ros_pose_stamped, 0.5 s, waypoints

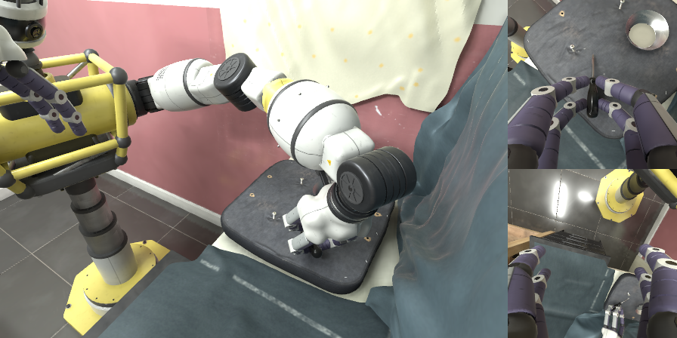R 479 -83 398, 0 0 -100, -58 81 0, 202, tips 29 -117 235, 29 116 235, -29 116 235, -29 -116 235. L 831 395 117, -41 21 -89, 46 89 -1, 11, tips 29 19 235, 29 -18 235, -29 -22 235, -29 24 235. Camera 1106 -32 672, -62 53 -58, 65 76 0
right_pose: {position: {x: 0.4790, y: -0.0827, z: 0.3976}, orientation: {x: 0.306, y: -0.952, z: 0.001, w: 0.000}}
right_gripper: {position: 0.2017}
right_thumb: {thumb_x: 0.0295, thumb_y: -0.1166, thumb_z: 0.2346}
right_index: {index_x: 0.0295, index_y: 0.1164, index_z: 0.2347}
right_middle: {middle_x: -0.0295, middle_y: 0.1164, middle_z: 0.2347}
right_ring: {ring_x: -0.0295, ring_y: -0.1164, ring_z: 0.2347}
left_pose: {position: {x: 0.8312, y: 0.3946, z: 0.1168}, orientation: {x: -0.233, y: -0.943, z: -0.052, w: 0.231}}
left_gripper: {position: 0.0112}
left_thumb: {thumb_x: 0.0295, thumb_y: 0.0185, thumb_z: 0.2348}
left_index: {index_x: 0.0295, index_y: -0.0183, index_z: 0.2348}
left_middle: {middle_x: -0.0295, middle_y: -0.0217, middle_z: 0.2349}
left_ring: {ring_x: -0.0295, ring_y: 0.0236, ring_z: 0.2353}

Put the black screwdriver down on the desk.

right_pose: {position: {x: 0.4788, y: -0.0826, z: 0.3977}, orientation: {x: 0.306, y: -0.952, z: 0.000, w: 0.000}}
right_index: {index_x: 0.0295, index_y: 0.1163, index_z: 0.2347}
right_middle: {middle_x: -0.0295, middle_y: 0.1163, middle_z: 0.2347}
right_ring: {ring_x: -0.0295, ring_y: -0.1163, ring_z: 0.2347}
left_pose: {position: {x: 0.8356, y: 0.3933, z: 0.1034}, orientation: {x: -0.234, y: -0.944, z: -0.053, w: 0.226}}
left_gripper: {position: 0.0118}
left_thumb: {thumb_x: 0.0295, thumb_y: 0.0190, thumb_z: 0.2343}
left_index: {index_x: 0.0295, index_y: -0.0185, index_z: 0.2349}
left_middle: {middle_x: -0.0295, middle_y: 0.0261, middle_z: 0.2091}
left_ring: {ring_x: -0.0295, ring_y: -0.0260, ring_z: 0.2090}
